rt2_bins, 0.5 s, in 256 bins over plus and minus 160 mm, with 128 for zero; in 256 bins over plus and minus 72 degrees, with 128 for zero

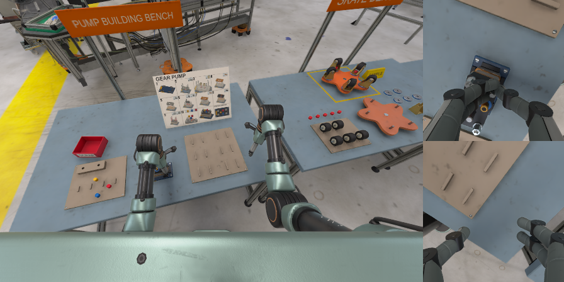R 523 -213 121, 0 0 -100, 81 -59 0, 69, tips 0 -44 146, 12 43 147, -12 43 146. L 439 226 82, 8 5 -100, -85 -51 -10, 0, tips 0 10 144, 12 0 143, -12 -12 147. Base. Head 0 56. Camera 124 0 777, 55 0 -83, 0 -100 0

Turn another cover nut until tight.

0 128 128 128 128 128 128 115 128 128 128 128 128 128 128 128 128 128 128 128 128 128 128 255 128 125 127 128 131 127 128 131 126 128 128 128 128 128
